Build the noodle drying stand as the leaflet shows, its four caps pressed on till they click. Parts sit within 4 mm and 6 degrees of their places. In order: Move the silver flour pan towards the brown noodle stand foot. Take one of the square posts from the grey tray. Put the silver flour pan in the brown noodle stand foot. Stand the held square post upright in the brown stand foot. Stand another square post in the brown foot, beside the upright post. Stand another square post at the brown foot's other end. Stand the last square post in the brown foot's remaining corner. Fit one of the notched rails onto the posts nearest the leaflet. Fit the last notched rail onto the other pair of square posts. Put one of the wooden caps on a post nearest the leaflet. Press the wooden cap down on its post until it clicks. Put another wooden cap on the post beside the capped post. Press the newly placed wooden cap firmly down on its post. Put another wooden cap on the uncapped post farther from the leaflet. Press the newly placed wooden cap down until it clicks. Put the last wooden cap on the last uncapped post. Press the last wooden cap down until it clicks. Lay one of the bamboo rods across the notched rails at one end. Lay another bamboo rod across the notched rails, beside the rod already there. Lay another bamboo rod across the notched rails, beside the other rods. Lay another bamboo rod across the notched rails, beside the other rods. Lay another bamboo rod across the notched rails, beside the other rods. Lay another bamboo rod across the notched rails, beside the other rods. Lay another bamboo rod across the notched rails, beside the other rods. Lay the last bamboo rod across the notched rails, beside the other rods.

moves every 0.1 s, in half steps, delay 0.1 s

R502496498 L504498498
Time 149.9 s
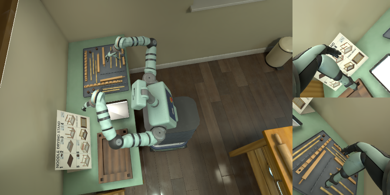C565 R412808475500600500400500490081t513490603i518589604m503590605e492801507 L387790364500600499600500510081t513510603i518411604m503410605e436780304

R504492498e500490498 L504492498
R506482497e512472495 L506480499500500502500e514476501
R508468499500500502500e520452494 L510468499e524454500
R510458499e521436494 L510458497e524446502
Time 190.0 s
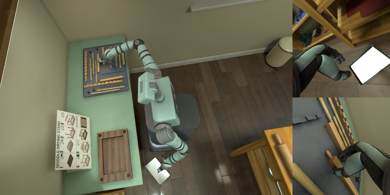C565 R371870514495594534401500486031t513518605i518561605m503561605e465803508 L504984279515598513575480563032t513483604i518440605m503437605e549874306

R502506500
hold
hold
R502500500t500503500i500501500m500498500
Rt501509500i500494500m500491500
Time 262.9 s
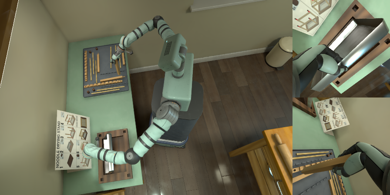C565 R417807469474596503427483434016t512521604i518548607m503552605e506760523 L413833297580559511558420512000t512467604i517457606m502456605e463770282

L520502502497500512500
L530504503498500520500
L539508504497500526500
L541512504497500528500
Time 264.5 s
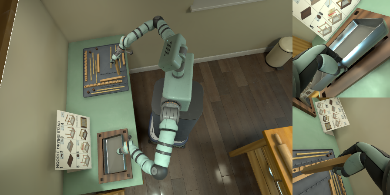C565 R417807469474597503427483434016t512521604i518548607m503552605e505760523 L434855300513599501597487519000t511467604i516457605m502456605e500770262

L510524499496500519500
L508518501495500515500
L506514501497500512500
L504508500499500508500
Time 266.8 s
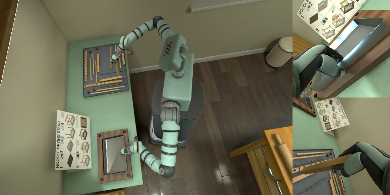C565 R417807469474597503427483434016t512521604i518548607m503552605e505760523 L436862301494600498598507518013t512473605i518447606m503448605e510781264

L498484500503504492500
L498480498503504490500
L498478498503504490500
L500482500501504492500
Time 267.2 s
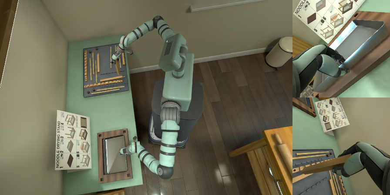C565 R417807469474597503427483434016t512521604i518548607m503552605e505760523 L435860301499600500599501516013t513473605i518448606m503448605e507777263

L500490500502502496500
L502496500
hold
hold
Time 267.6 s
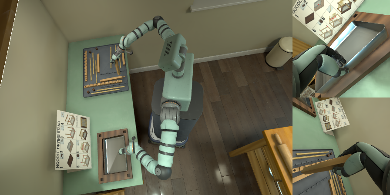C565 R417807469474597503427483434016t512521604i518548607m503552605e505760523 L435858300503600501599497515013t513473605i518448606m503448605e505773262

Lt500495500i500506500m500505500
hold
Lt500495500i500506500m500505500
Lt500495500i500507500m500506500
Lt500499500m500505500
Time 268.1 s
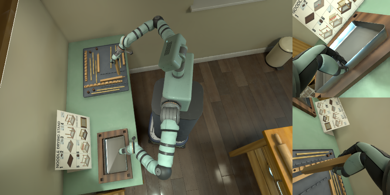C565 R417807469474597503427483434016t512521604i518548607m503552605e505760523 L435858300503600501599497515004t513469605i518453606m503452605e505773262

Lt500497499i500502499m500501499
Lt501491496i499505497m500501498
Lt502485494i499508496m500503497
Lt502484494i499510496
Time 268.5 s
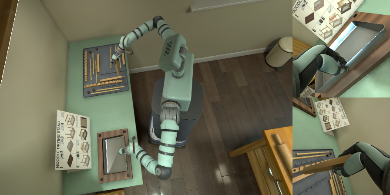C565 R417807469474597503427483434016t512521604i518548607m503552605e505760523 L435858300503600501599496515000t513468605i518456605m503455605e505773262

Li499510496m501504498
L496494498
L486492497500500498500i499511495
L480492496
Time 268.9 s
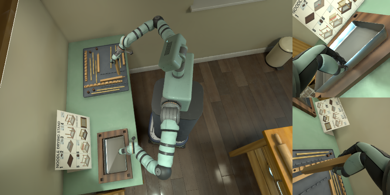C565 R417807469474596503427483434016t512521604i518548607m503552605e505760523 L435858300504600501599496515000t513466604i518456605m504455605e505773262

L480496496
L488500499498500502500
L500504500497500506500
L506510499497500512500
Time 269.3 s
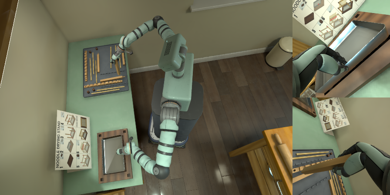C565 R417807469474597503427483434016t512521604i518548607m503552605e505760523 L431858300503600500599497515000t513467604i519457605m504456604e502774263

L510518499498500516500
L512522501498500518500
L512522501498500516500
L510516501497500514500
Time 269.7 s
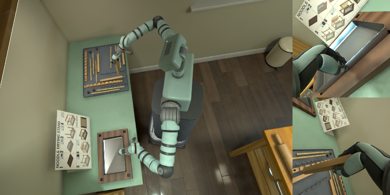C565 R417807469474597503427483434016t512521604i518548607m503552605e505760523 L432863300492600499599508515000t513467604i519457605m504455604e508781264

L508508501
L506502501498500504500
hold
hold
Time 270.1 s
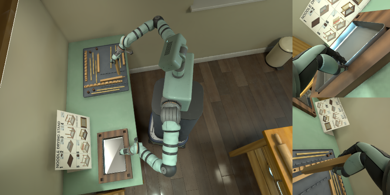C565 R417807469474596503427482434016t512521604i518548607m503552605e505760523 L433864300486599497598514515000t513466604i519456605m504455605e512785266

L502502500t501490496i498508497m500503499
Lt500496499i499503499m500501500
Lt500501500i500499500m500499500
Lt500502500
Lt500503500i501499499m500498499
L502500500t500504500i500498499m500498499
L504490500t500507501i500494500m500495500
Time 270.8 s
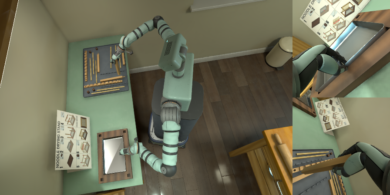C565 R417807469474597503427483434016t512521604i518548607m503552605e505760523 L433864300486599497598514515001t513466604i519453606m504453605e513785266

L504478502t500508501i499494500
L502468500t500505501i499496501e493472489
L502462500t500502500i499499500
L502464502
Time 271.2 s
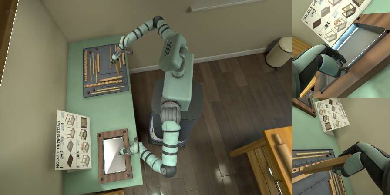C565 R417807469474597503427483434016t512521604i518548607m503552605e505760523 L433861300486599497598514515013t513473604i519448605m504448605e512782264

L502472502
L504482500
hold
hold
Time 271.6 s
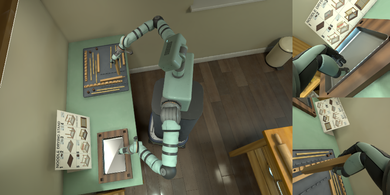C565 R417807469474597503427483434016t512521604i518548607m503552605e505760523 L433855300486599497598514515013t513474604i518448605m504448605e512778263

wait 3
L500496500
hold
hold
L502498500
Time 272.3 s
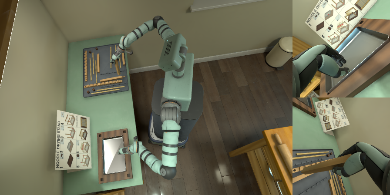C565 R417807469474597503427483434016t512521604i518548607m503552605e505760523 L433855300486599497598514515013t513474604i518448605m504448605e512777263

hold
L504494502502500502500t500503500i499497500m499497500
L514484515507498507500t500508500i499491500m499492500
L527474525509492513500
L542470514510482517500t500506500
L551468489510472519500
